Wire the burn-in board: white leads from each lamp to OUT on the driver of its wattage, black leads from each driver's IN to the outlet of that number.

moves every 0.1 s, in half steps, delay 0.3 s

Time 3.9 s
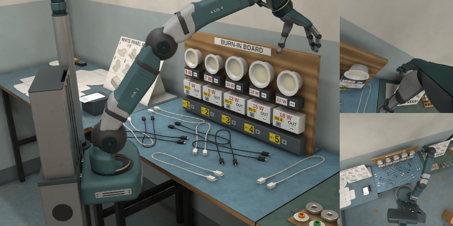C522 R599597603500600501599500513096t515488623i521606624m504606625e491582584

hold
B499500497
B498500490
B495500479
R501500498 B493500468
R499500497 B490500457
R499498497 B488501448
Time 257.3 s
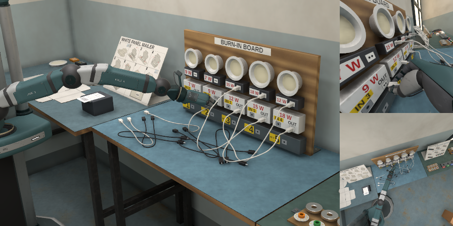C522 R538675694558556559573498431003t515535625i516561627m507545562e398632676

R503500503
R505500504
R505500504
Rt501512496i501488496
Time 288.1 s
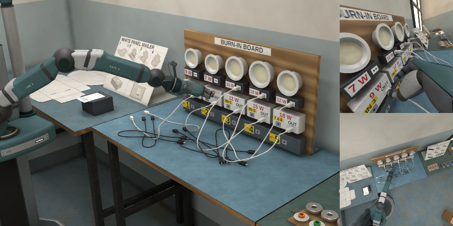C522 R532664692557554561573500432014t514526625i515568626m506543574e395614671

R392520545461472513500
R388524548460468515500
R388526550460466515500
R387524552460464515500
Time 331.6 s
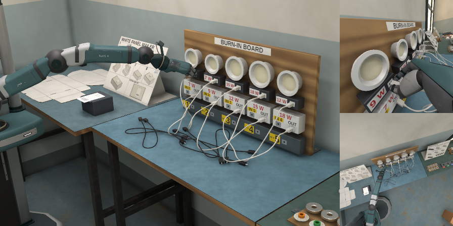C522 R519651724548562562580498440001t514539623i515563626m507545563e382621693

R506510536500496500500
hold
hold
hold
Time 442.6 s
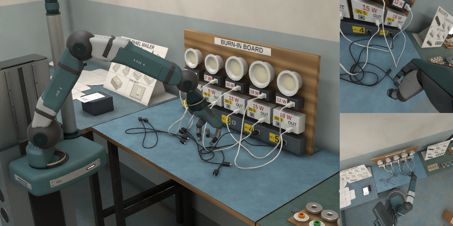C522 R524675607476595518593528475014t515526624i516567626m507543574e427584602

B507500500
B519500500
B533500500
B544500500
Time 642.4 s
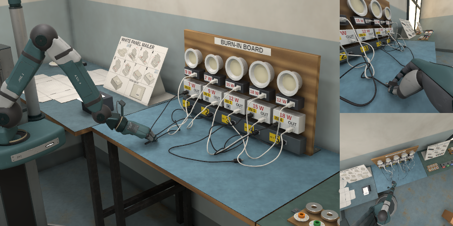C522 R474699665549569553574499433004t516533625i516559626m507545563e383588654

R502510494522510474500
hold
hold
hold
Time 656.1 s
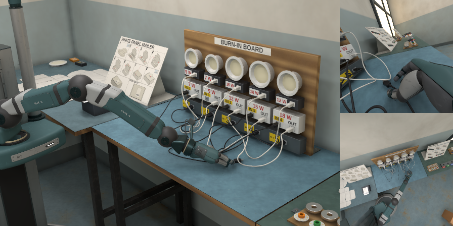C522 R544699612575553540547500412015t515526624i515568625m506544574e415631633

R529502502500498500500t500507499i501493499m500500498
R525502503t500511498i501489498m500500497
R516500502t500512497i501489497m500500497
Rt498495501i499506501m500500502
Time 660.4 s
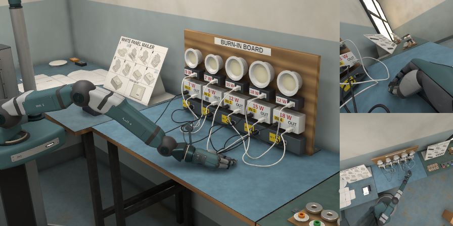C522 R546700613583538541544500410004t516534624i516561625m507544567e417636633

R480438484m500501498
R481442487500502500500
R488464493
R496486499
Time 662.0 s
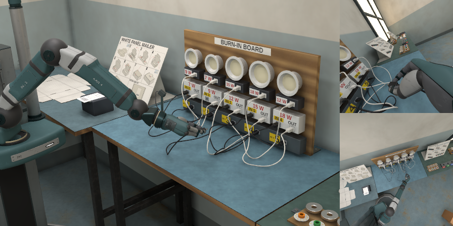C522 R519670622581540543542513410003t515535624i516561625m507545563e395598639

R456464595508488512500
R456464595508488512500
R458464597508488512500
R460464592508488512500
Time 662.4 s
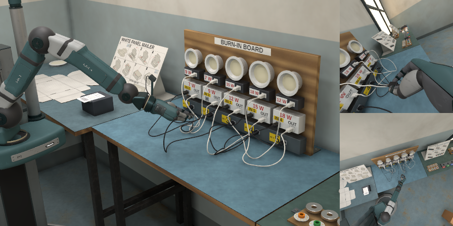C522 R509663640574543551546522414003t515535624i516560625m507545563e384588646

R473478560
R490490526
R499500508t502515495i502485495
Rt502509497i501490497
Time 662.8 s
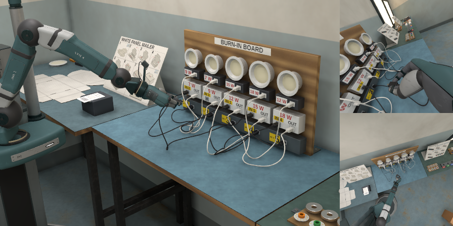C522 R500655658567545559551530419003t515535624i516560625m507545563e373582651

Rt502507498i501492498
hold
hold
R500500500 B495500500
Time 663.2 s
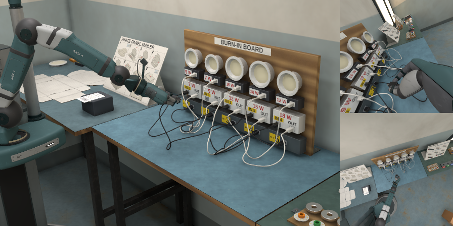C522 R500655659566545559551531420003t515535624i515561625m507545563e372581652

B483500500
B468500500
R497496503500500500500 B457500500
B458500500
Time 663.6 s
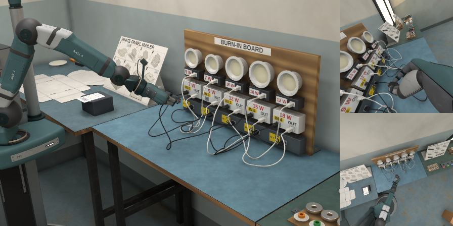C522 R499655660566545560551531420003t516535624i516561626m507545563e371581652

B469500500
R501502496 B486500500
hold
hold
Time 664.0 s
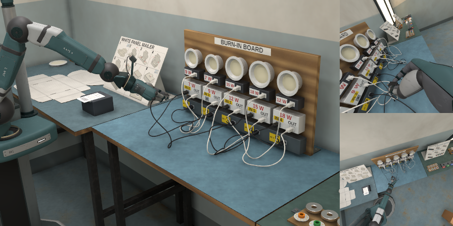C522 R488655671566545560551531420003t516535624i516561626m507545563e361581663

hold
hold
hold
hold
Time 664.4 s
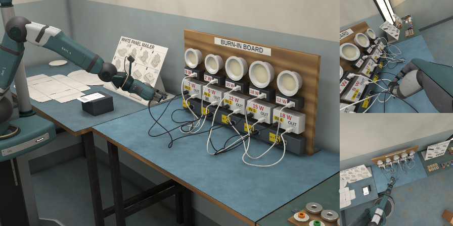C522 R486655673566545560551531420003t516535624i516561626m507545563e358581665

hold
R533500527500496500500t500507498i501491497
R565500554500490500500
R584504572500488500500
R581502570500488500500t501510498i502490497
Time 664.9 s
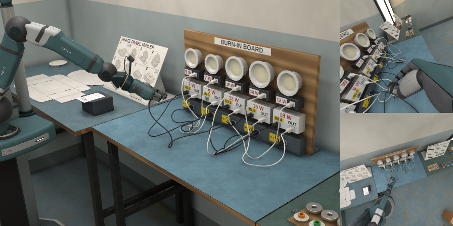C522 R486655673566545560551531420003t516535624i516561626m507545563e358581665

R579500570500490500500t501511497i502488496
R581502570500490500500t501513496i502486495
R576512565500492500500t501515495i502484494
R566522557501492498500t502517494i503483493
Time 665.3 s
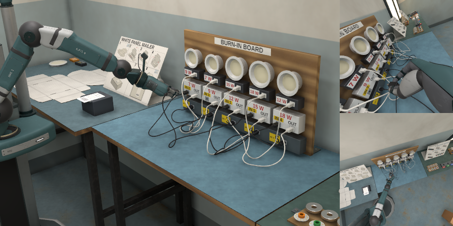C522 R499656684562546564556531423004t515534624i515561625m507545563e370588669

R550540542i503482493
R536552528501496498500
R525560518t502517494
R522558510t502515495i503485495
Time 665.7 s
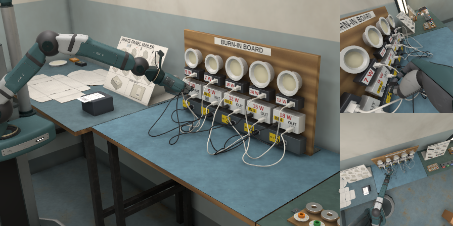C522 R516658699557546568561531427003t515535624i516560625m507545563e383599673

R519550507t501510497i502490497
R518540504500500500500t500508498i501492498
R517524506
R518512509t501508498
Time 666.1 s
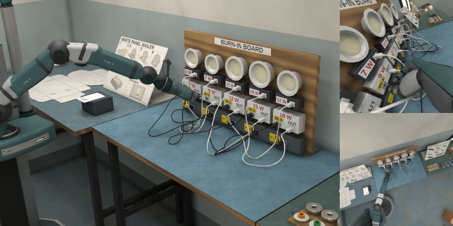C522 R522669704556546569563531429003t515535624i516560625m507545563e391608676

R512502507
R503500503500500500500
hold
hold
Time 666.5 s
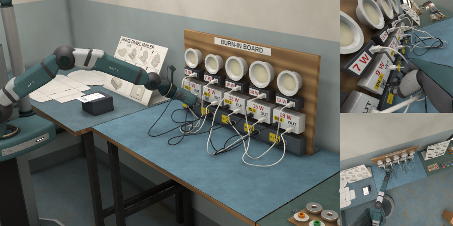C522 R525675705556546569563531429003t515535624i515561626m507545563e395614677

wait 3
R506496500497498501500
R512494502497498503500
R511496504
R507500505499500502500
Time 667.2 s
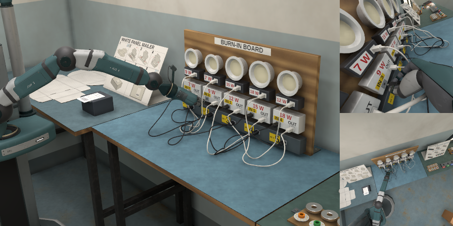C522 R526675706556546569563531429003t515535624i515561626m507545563e395614677

R503500503
R504500501
R503500503
R503500503
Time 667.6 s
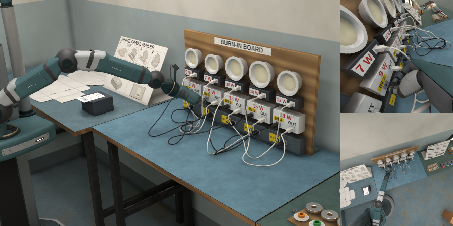C522 R528675707554548569563531429003t515535624i515561626m507545563e396617677

R503498503500500500500
R503498503
hold
Rt501510497i502490497
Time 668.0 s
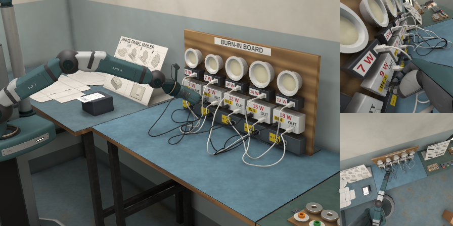C522 R529675707554548569563531429003t515535624i515561626m507545563e397617677

Rt501511496i502488496
Rt502513496i502486496
Rt502515495i502484494
Rt502513496i502486495
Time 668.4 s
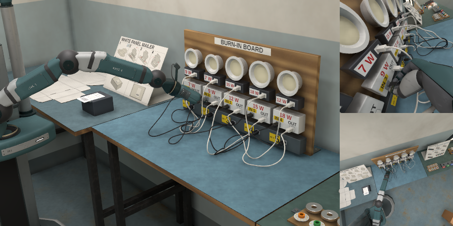C522 R529674707554548570563531429003t515535624i515561626m507545563e397618677

Rt502515495i503484494
Rt502509497i502490497
Rt501508498i501491498
Rt501509497i501490497
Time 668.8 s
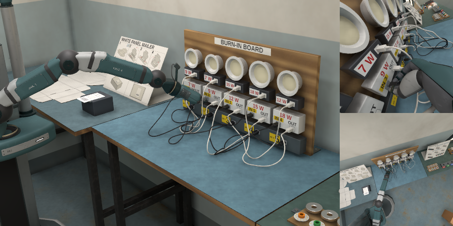C522 R529674707554548570564531429003t514535624i515561625m507545563e397618677

Rt502513496i502486495
R500502504498498499500t503520493i504479492m500500501
R501502509t502515495i503484494m499500500
R500502511t502516495i502484494
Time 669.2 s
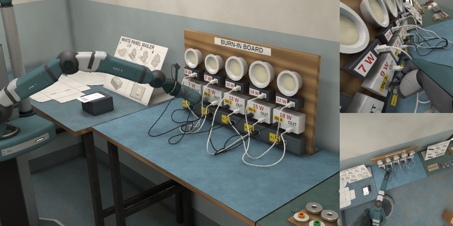C522 R529674707554548570564531429003t514535624i515561626m507545563e397618677

R501502513t503518493i503480492
R507502515500498500500t503521492i504477491
R512500519t503524490i504474489
R511500521t504526489i503471487m501500500
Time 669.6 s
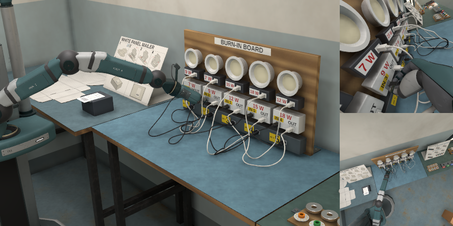C522 R529675708553548570564531430002t514536624i516561626m506545563e397618678

R509502521500498500500t506528487i501469485
R508504520i502469485
R505506521
R507506522
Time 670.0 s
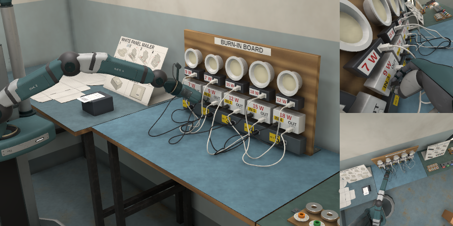C522 R530674709553548570564531430000t511538623i519561626m506545563e398620678

R508506520
R509506522
hold
hold
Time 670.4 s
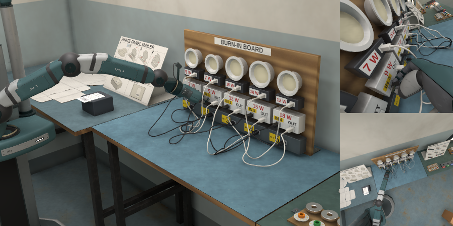C522 R531674710553548570564531430000t510538623i516560625m507545563e399621678

hold
hold
R506506524
hold
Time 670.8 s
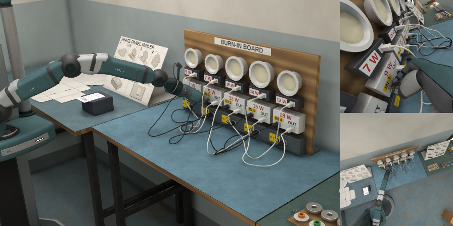C522 R531674709553548570564531430001t510536623i516559625m507545563e399622678

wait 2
R506510524
hold
R505512525
hold
R505512525
hold
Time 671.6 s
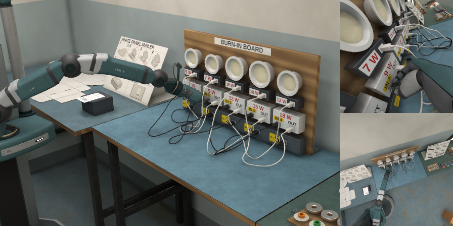C522 R531674709553548570564531430001t510536624i516559625m507545563e399622678

R508512524
hold
R507510526
R507508528
R506510530500496500500
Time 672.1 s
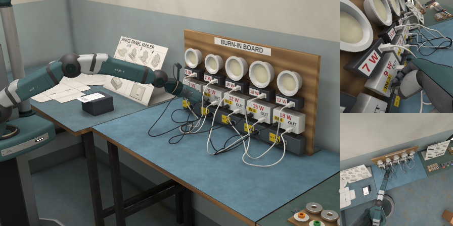C522 R531674709553548570565531430002t510535624i516559625m507545563e399622678

hold
hold
R507512528
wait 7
R503506514499498502500t508527489i504474489m500500501
R499500502499500502500t507514495i502486495m499501503
R493500495501502503500t505499500i499501500m499497507
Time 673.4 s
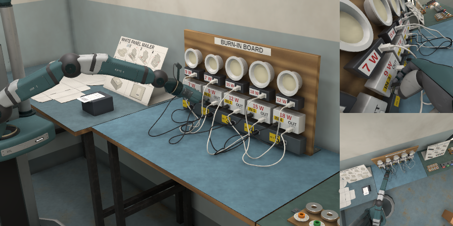C522 R531674709553547570565531430002t510535624i516559625m507545563e399622678

R486500493504504501500t504493501i498506500m500498509
R479504488507506505500t504493501i499506500m500499507
R478506483511510506500t502493500i499505500m500501505
R480508484512512509500t501497500i500502500
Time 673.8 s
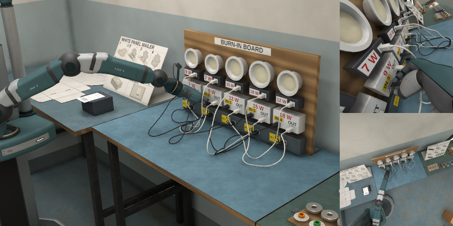C522 R530675709553548570564532430004t513534624i516561625m506543568e398620678

R481508487512510509500t499500500
R488504493507506505500t499501500i500499500
R494502498503502503500
hold
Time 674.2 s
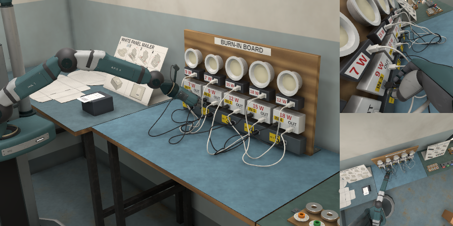C522 R527676705556545569557540428013t516527624i515567625m506544574e396616677

R499500504
R499500502
hold
hold
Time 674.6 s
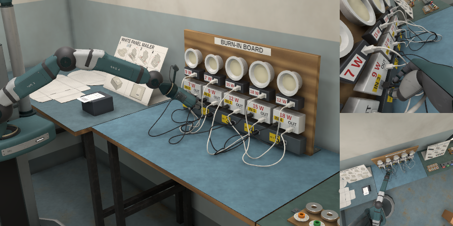C522 R525676705557545569555542428012t515528624i515566625m506544574e395614677

Rt500505500i500495500
hold
Ri500495500
Rt500504500i500495500
Rt500503499i500496499
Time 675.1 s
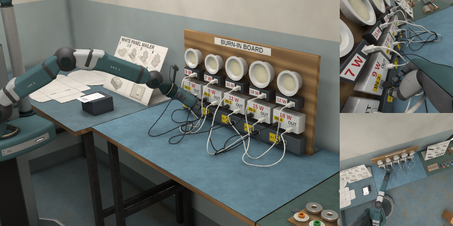C522 R525676705556545569555542428009t515530624i515564626m506544574e395614677

Rt501515495i502485494m500500498
Rt501504499i501495499m500500499
Rt501511496i502489496m500500497
Rt502519492i504481491m500500497
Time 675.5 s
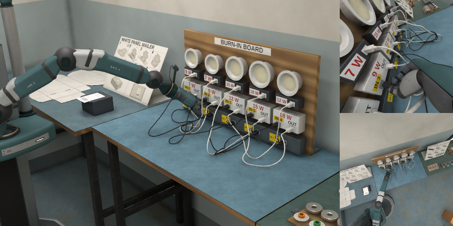C522 R525676705556545569555542428002t515534624i516559625m506544574e395614677

Rt502520492i504481491m500500497
Rt501516494i503484493m500500497
Rt500509497i502490496m500500497
R501500503t499501500i500498500m500500497
